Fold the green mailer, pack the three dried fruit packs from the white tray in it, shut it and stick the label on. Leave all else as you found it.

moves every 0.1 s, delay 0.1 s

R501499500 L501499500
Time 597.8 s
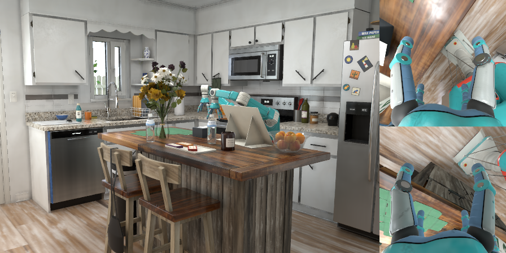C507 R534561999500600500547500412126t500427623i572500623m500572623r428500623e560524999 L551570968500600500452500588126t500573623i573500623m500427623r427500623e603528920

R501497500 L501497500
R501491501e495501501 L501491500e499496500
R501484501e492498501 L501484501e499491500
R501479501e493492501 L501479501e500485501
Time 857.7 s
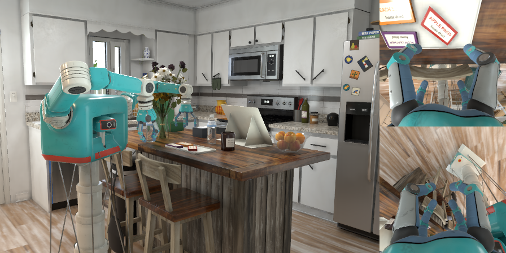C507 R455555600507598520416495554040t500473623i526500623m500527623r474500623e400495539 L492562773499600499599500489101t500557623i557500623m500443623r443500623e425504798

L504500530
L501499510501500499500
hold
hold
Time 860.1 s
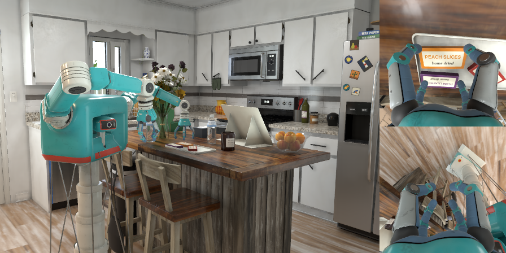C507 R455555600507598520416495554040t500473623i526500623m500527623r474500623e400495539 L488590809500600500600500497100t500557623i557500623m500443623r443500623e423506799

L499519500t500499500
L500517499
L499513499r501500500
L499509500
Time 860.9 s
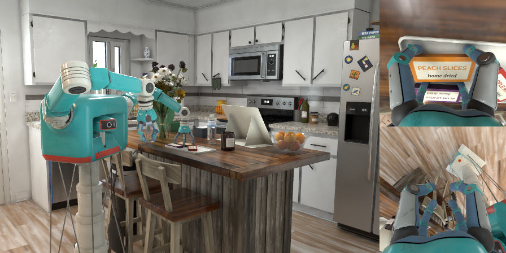C507 R455555600507598520416495554040t500473623i526500623m500527623r474500623e400495539 L488599809500600500600501497098t500556623i556500623m500445623r444500623e427508799

hold
hold
Lt500495500i495500500m500505500r505500500
hold
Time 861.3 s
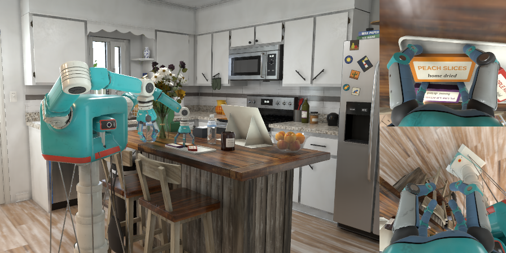C507 R455555600507598520416495554040t500473623i526500623m500527623r474500623e400495539 L488599809499600500600501497095t500554623i554500623m500445623r445500623e427509799

Li495500500m500505500
Lt500498500i494500500m500506500r505500500
Lt500498500i494500500m500506500r505500500
Lt500503500r505500500
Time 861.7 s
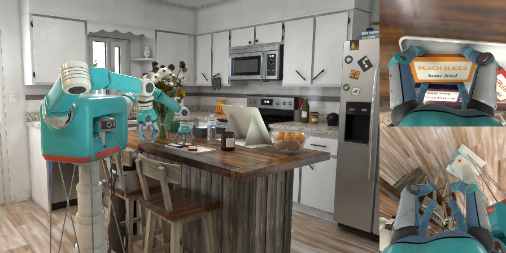C507 R455555600507598520416495554040t500473623i526500623m500527623r474500623e400495539 L488599809499600500600501497087t500551623i550500623m500450623r449500623e427509799

Li494500500m500506500r505500500
Li499500500m500501500r505500500
Lr505500500
Lr505500500
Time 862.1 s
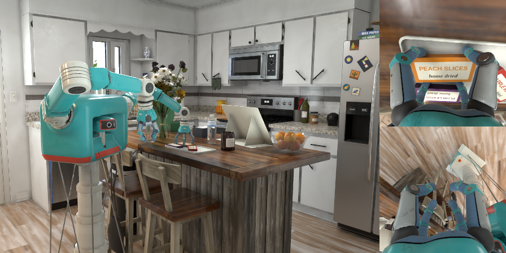C507 R455555600507598520416495554040t500473623i526500623m500527623r474500623e400495539 L488599809499600500600501497090t500554623i549500623m500451623r452500623e427508799

Lt500494500i495500500m500505500
Lt500487499i484500499m500515499r514500499
Lt500481499i475500497m500525497r523500497
Lt500482498i472500495m500527495r526500495
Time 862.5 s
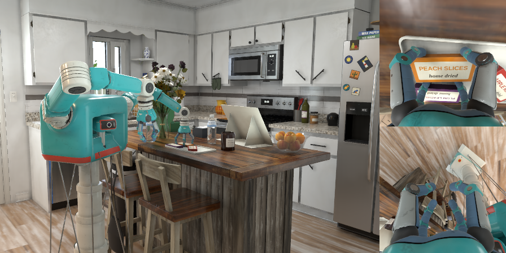C507 R455555600507598520416495554040t500473623i526500623m500527623r474500623e400495539 L488599809500600500600501497081t500548623i547500623m500454623r455500623e427508799

hold
hold
hold
L500491500
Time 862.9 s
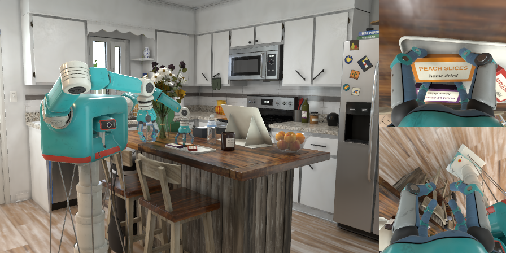C507 R455555600507598520416495554040t500473623i526500623m500527623r474500623e400495539 L488599809499600500600501497080t500548623i546500623m500455623r456500623e427508799

L500482500500501499500
L501475497500503499500
L502473490500506500500
L507480479500512500500
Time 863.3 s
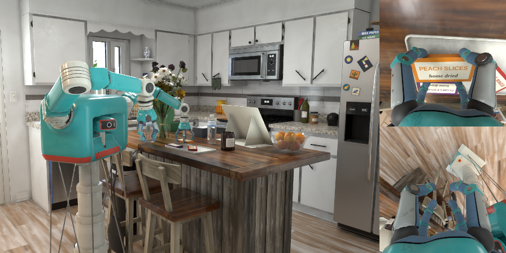C507 R455555600507598520416495554040t500473623i526500623m500527623r474500623e400495539 L489590807500600500600500492080t500548623i546500623m500455623r456500623e424506799

L512491470500519500500
L513497465500522500500
L514498463500522500500
L513498463500522500500
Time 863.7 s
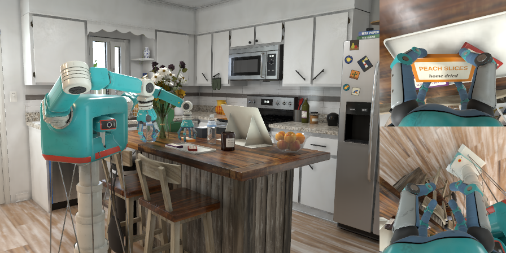C507 R455555600507598520416495554040t500473623i526500623m500527623r474500623e400495539 L494588793500600501593500463080t500548623i546500623m500455623r456500623e428507799

L513498464500523500500
L514498464499523500500i475499495r524499495
L513499466499521500500i475499495r524499495
L507499479500513500500i475499495r524499495
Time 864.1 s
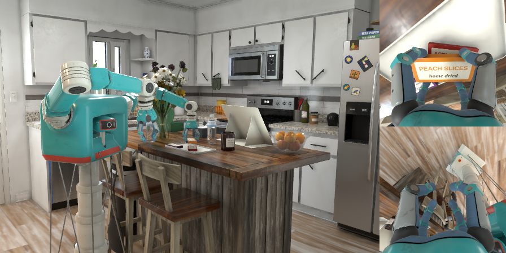C507 R455555600507598520416495554040t500473623i526500623m500527623r474500623e400495539 L501588778500600500575500434080t500548623i546500623m500455623r456500623e435511797

L502498492i474499495r524499495
Li474499495r524499495
L499499501i474498495r524498495
L500500501i475498495r524498495
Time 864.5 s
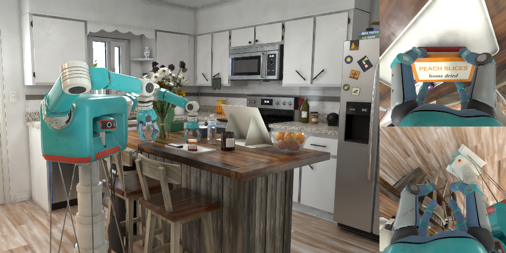C507 R455555600507598520416495554040t500473623i526500623m500527623r474500623e400495539 L501588776500600500573500431080t500548623i546500623m500455623r456500623e436511796

L499506501i475498495r524498495
L498511500i475498495m499525495r524498495
L498512500i475498495m499525495r524498495
L498510500i475498495m499525495r524498495
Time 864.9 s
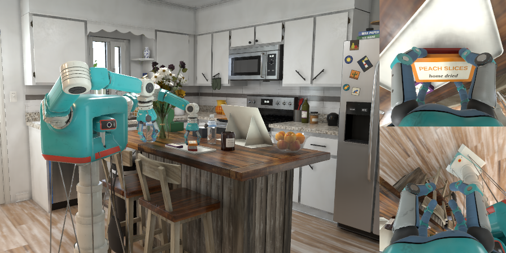C507 R455555600507598520416495554040t500473623i526500623m500527623r474500623e400495539 L501593776500600500573500431080t500548623i546500623m500455623r456500623e437512796

L499508500i475498495m499525495r524498495
L499506500i475498495m499525495r524498495
L499503501i475498495m499525495r524498495
Li475498495m499525495r524498495
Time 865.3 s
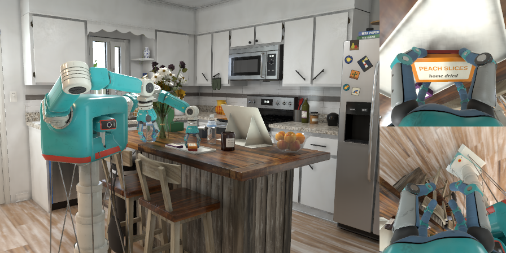C507 R455555600507598520416495554040t500473623i526500623m500527623r474500623e400495539 L501595776500600500573500431080t500548623i546500623m500455623r456500623e438513796

Li475498495m499525495r524498495
Li475498495m499525495r524498495
Lt500489499i481498497m499519497r518498497
Lt500496500i493499500m500507500r506499500
Lt500501500i501500500m500499500r499500500
Lt500502500i502500500m500498500r498500500
Lt500503500i503500500m500497500r497500500
Lt500504500i504500500m500496500r496500500
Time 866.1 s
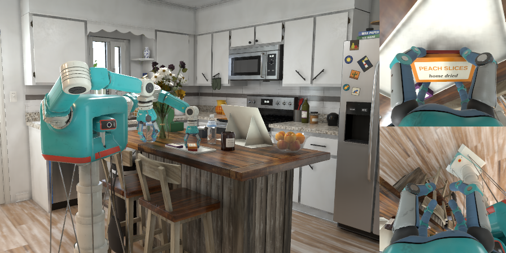C507 R455555600507598520416495554040t500473623i526500623m500527623r474500623e400495539 L501595776500600500573500431085t500551623i549500623m500452623r453500623e438513796

Lt500509500i509500500m500489500r488500500
Li509500500
Lt500504500i506500500m500494500r493500500
Li502500500
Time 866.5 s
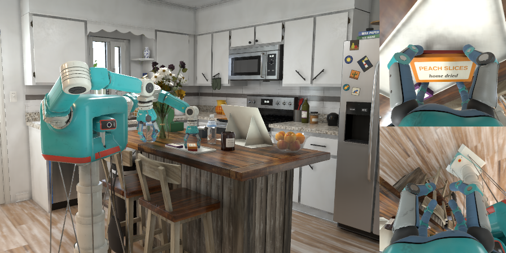C507 R455555600507598520416495554040t500473623i526500623m500527623r474500623e400495539 L501595776500600500573500431103t500559623i558500623m500442623r443500623e438513796

Lt500498500
Lt500499500i499500500
hold
hold
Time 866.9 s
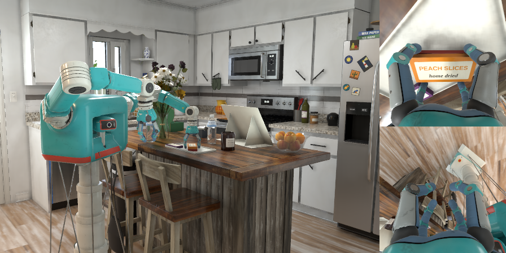C507 R455555600507598520416495554040t500473623i526500623m500527623r474500623e400495539 L501595776500600500573500431101t500557623i558500623m500442623r443500623e438513796

L500498500
L500492500
L499484500
L498477501500499500500
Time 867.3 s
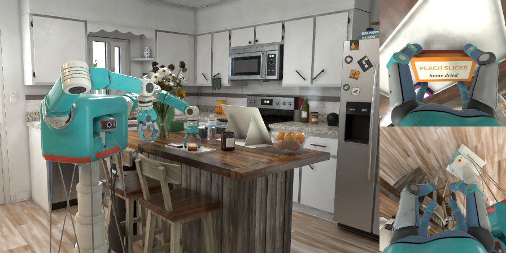C507 R455555600507598520416495554040t500473623i526500623m500527623r474500623e400495539 L501593776500600500573500431101t500557623i557500623m500442623r443500623e437512796

L495475503500497500500
L484483511500491500500
L473493519500484500500
L467500525500480500500
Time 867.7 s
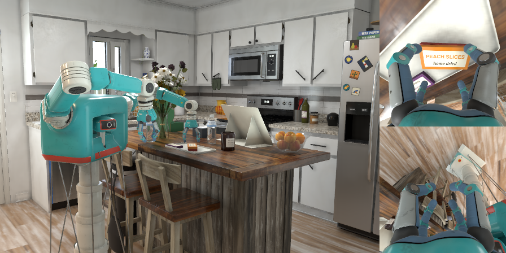C507 R455555600506598520416495554040t500473623i526500623m500527623r474500623e400495539 L496586779500600500579500439101t500557623i557500623m500442623r443500623e429507798

L466502526500479500500
L466502525499478500500
L466502525499478500500
L466502525500479501500
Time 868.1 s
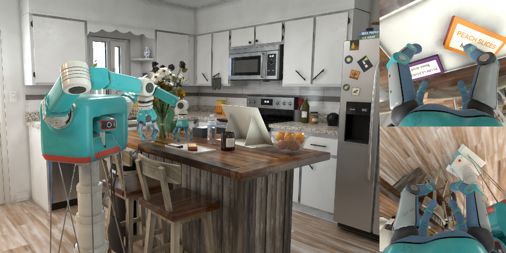C507 R455555600507598520416495554040t500473623i526500623m500527623r474500623e400495539 L482587789501600500594499467101t500557623i557500623m500442623r443500623e416500799

L469502524500481501500e476490499
L481501515500488500500
L493500505
hold
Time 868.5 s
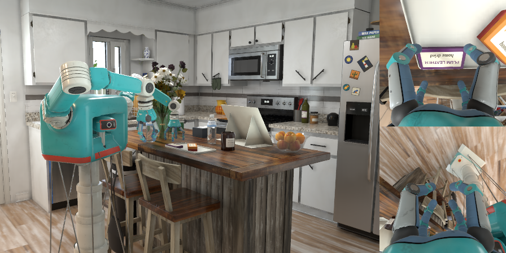C507 R455555600507598520416495554040t500473623i526500623m500527623r474500623e400495539 L471588797500600500599500489101t500557623i557500623m500442623r443500623e409497799

L500499500500500500500
L500500500
L499508500
L499516499
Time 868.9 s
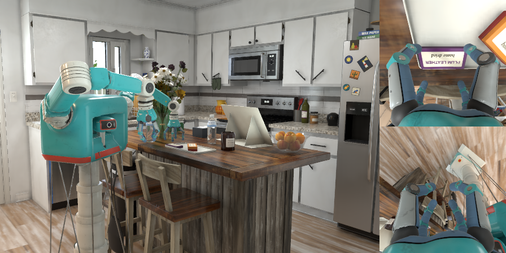C507 R455555600507598520416495554040t500473623i526500623m500527623r474500623e400495539 L471589797500600500599500489101t500557623i557500623m500442623r443500623e410498799

L499518499
L499515500
L501510502
L503506503
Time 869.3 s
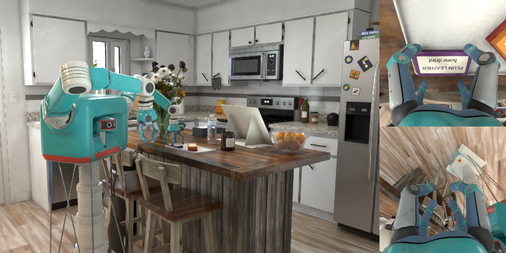C507 R455555600507598520416495554040t500473623i526500623m500527623r474500623e400495539 L471596797500600500599500489101t500557623i557500623m500442623r443500623e413500799

L506503505
L508500507
L509498508
L509499507m500501500
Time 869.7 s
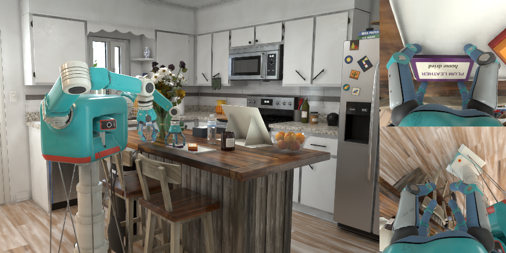C507 R455555600507598520416495554040t500473623i526500623m500527623r474500623e400495539 L475597800500600500599500489102t500557623i557500623m500442623r442500623e416501799

L506499504r501500500
hold
Lr502500500
hold
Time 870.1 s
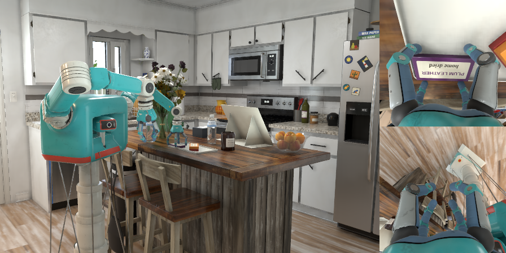C507 R455555600507598520416495554040t500473623i526500623m500527623r474500623e400495539 L476597801500600500599500489101t500557623i557500623m500442623r442500623e417502799

hold
L499498501r502500500
L499496501
L501496501r503500500
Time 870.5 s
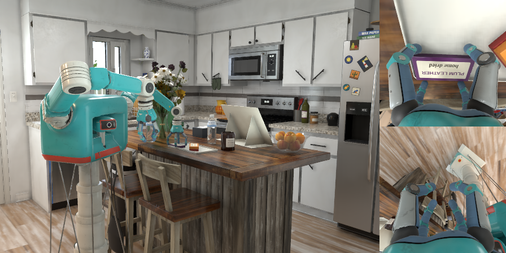C507 R455555600507598520416495554040t500473623i526500623m500527623r474500623e400495539 L476597801500600500599500489101t500557623i557500623m500443623r442500623e417502799

L503498502r501500500
L504499503
L504499504r499500500
hold
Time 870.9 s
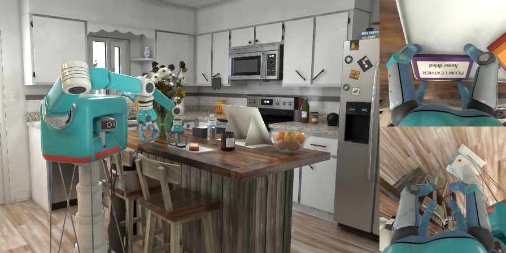C507 R455555600507598520416495554040t500473623i526500623m500527623r474500623e400495539 L477596802500600500599500489101t500557623i557500623m500443623r444500623e418502800

L501499501
hold
hold
L501499502
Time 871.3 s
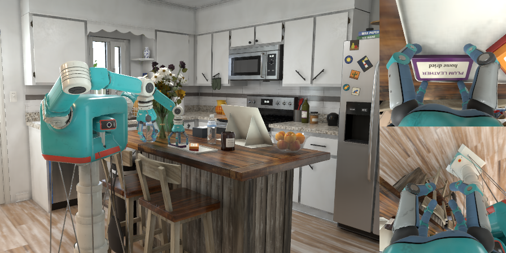C507 R455555600507598520416495554040t500473623i526500623m500527623r474500623e400495539 L478596803500600500599500489101t500557623i557500623m500443623r443500623e418502799

L503499503
L504499503
L503499503
L501501502
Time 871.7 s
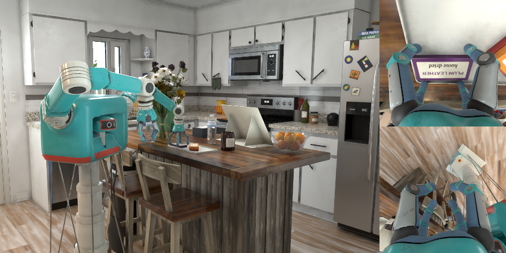C507 R455555600507598520416495554040t500473623i526500623m500527623r474500623e400495539 L480596804500600500599500489101t500557623i557500623m500443623r443500623e419503800

L500504500
L499505500
L499504500
L499502500
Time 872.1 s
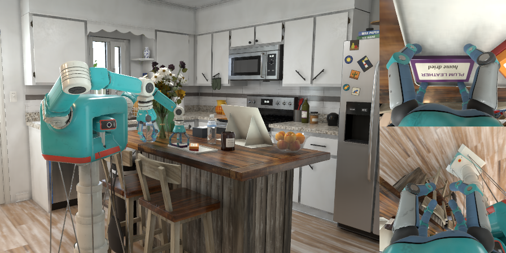C507 R455555600507598520416495554040t500473623i526500623m500527623r474500623e400495539 L480598804500600500599500489101t500557623i557500623m500443623r443500623e420504800

hold
hold
hold
Lt500495500i494500500m500506500r506500500
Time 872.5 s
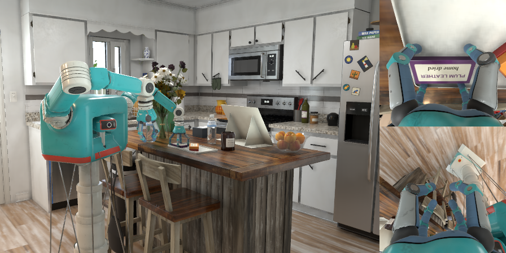C507 R455555600507598520416495554040t500473623i526500623m500527623r474500623e400495539 L480599804500600500599500489101t500557623i557500623m500443623r443500623e420504800

hold
Lm500506500
Lt500498500i494500500m500506500r506500500
Li495500500m500506500r506500500
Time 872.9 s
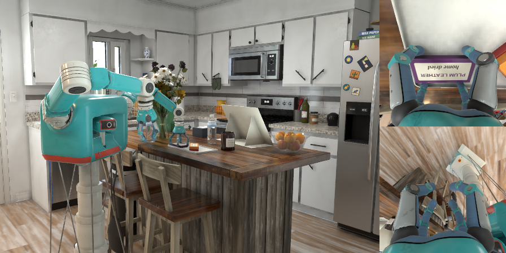C507 R455555600507598520416495554040t500473623i526500623m500527623r474500623e400495539 L480599804500600500599500489091t500553623i552500623m500448623r448500623e420504800

Lt500498500i495500500m500506500
Lt500497500i499500500m500506500r506500500
Lt500496500m500500501r505500500
Lt500499500r501500500
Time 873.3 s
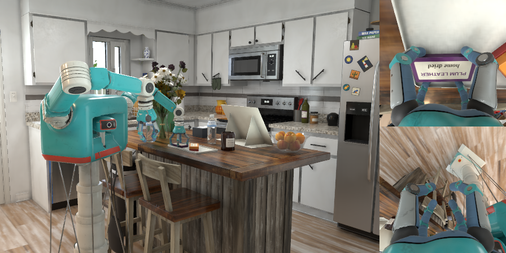C507 R455555600507598520416495554040t500473623i526500623m500527623r474500623e400495539 L480599804500600500599500489086t500551623i549500623m500452623r453500623e420504800

Lt500494500i489500500m500510500r509500500
Lt500488499i479500498m500521497r518500498
Lt500482498i472500495m500529494r526500495
Lm500527494
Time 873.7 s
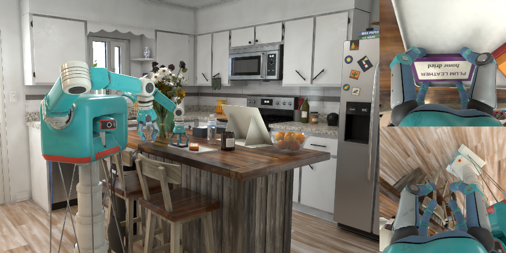C507 R455555600507598520416495554040t500473623i526500623m500527623r474500623e400495539 L480599804500600500599500489082t500549623i547500623m500454623r455500623e420504800

Lm500525495
hold
hold
L499491500
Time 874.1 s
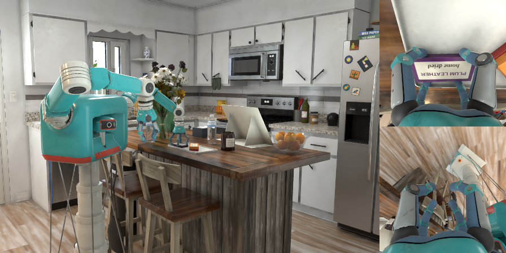C507 R455555600507598520416495554040t500473623i526500623m500527623r474500623e400495539 L480599804500600500599500489080t500548623i547500623m500455623r456500623e420504800

L499482500
L499476500
L500474499
L506476494500505500500
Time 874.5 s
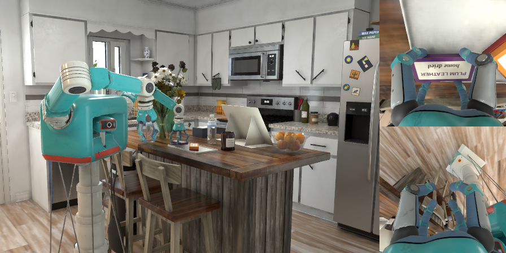C507 R455555600507598520416495554040t500473623i526500623m500527623r474500623e400495539 L479592804500600500599500489080t500548623i547500623m500455623r456500623e417501799

L512481487500510500500
L518489480500515500500
L522496475500518500500
L524499474500519500500
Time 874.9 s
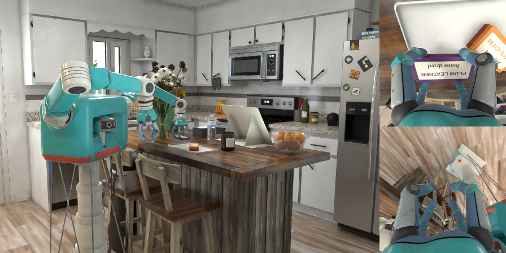C507 R455555600507598520416495554040t500473623i526500623m500527623r474500623e400495539 L486585797500600500596500472080t500548623i546500623m500455623r456500623e421503799

L524499473500519500500
L523499473500520500500
L523499473500520500500
L524499474500519499500
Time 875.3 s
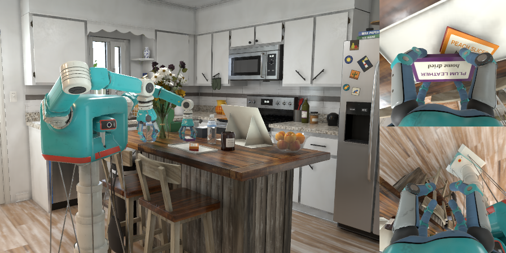C507 R455555600507598520416495554040t500473623i526500623m500527623r474500623e400495539 L496586786500600500584500445080t500548623i546500623m500455623r456500623e431509798

L522499476500518499500
L513498485500511500500
L504498494500504500500
hold
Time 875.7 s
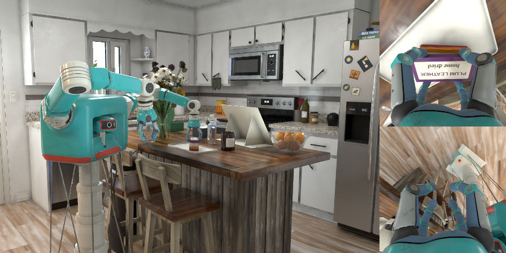C507 R455555600507598520416495554040t500473623i526500623m500527623r474500623e400495539 L504586777500600500571500429080t500548623i546500623m500455623r456500623e437512796

hold
L498505499500501500500
L498511498500502500500i475499495m501525495r523499495
L499513499
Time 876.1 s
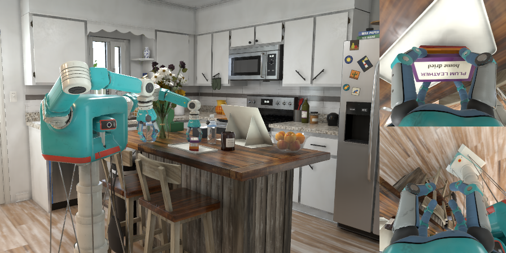C507 R455555600507598520416495554040t500473623i526500623m500527623r474500623e400495539 L504588777500600500569500428080t500548623i546500623m500455623r456500623e438513796

L499510500i475499495m501525495r523499495
L499505500i475499495m501525495r523499495
L499501500i475499495m501525495r523499495
Li475499495m501525495r523499495
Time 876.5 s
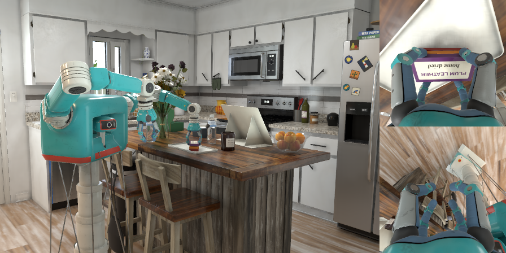C507 R455555600507598520416495554040t500473623i526500623m500527623r474500623e400495539 L504591777500600500569500428080t500548623i546500623m500455623r456500623e438514796

Li475499495m502525495r523499495
Lt500488499i481499497m501519497r518499497
Lt500496500i493500500m500507500r506500500
Lt500501500i501500500m500499500r499500500
Lt500502500i502500500m500498500r498500500
Lt500503500i503500500m500497500r497500500
Lt500504500i504500500m500497500r496500500
Lt500509500i509500500m500490500r488500500
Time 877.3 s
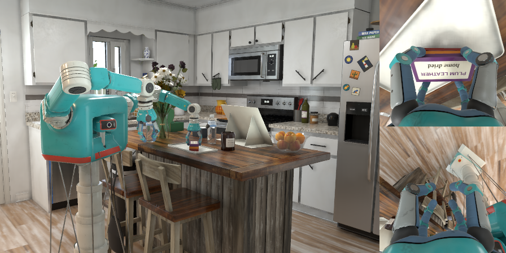C507 R455555600507598520416495554040t500473623i526500623m500527623r474500623e400495539 L504591777500600500569500428089t500553623i551500623m500450623r451500623e438514796

Lm500490500
Lt500503500i505500500m500493500r493500500
Lt500499500i501500500m500498500
L499499500
L499502500m500501500
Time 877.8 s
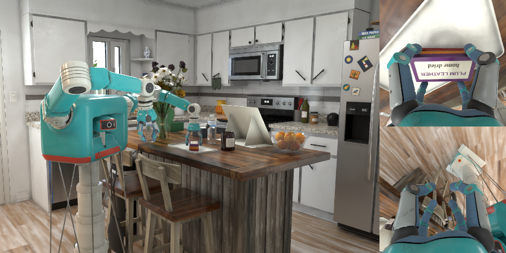C507 R455555600507598520416495554040t500473623i526500623m500527623r474500623e400495539 L504591777500600500569500428101t500557623i557500623m500442623r443500623e438514796

L499506500
L500511500
L500513500
L499512500
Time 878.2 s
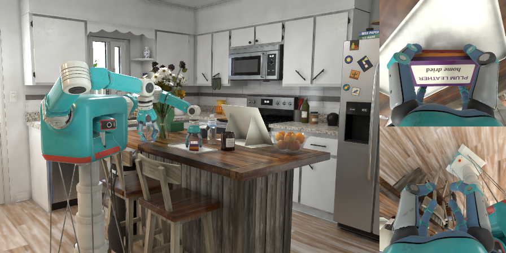C507 R455555600507598520416495554040t500473623i526500623m500527623r474500623e400495539 L504596777500600500569500428100t500557623i557500623m500443623r443500623e440515796

L499509501
L499505501e503499498
L499501500
hold
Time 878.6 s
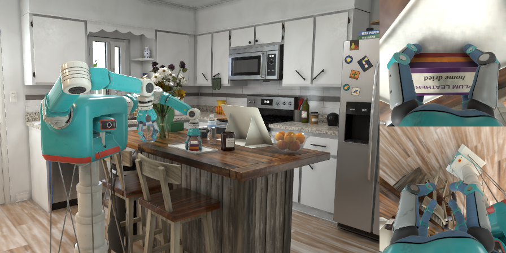C507 R455555600507598520416495554040t500473623i526500623m500527623r474500623e400495539 L504599777500600500569500428100t500557623i557500623m500443623r443500623e441515795

hold
Lt500496500i496500500m500504500r504500500
Lt500495500i495500500
Li495500500m500505500r505500500
Li495500500m500505500r505500500
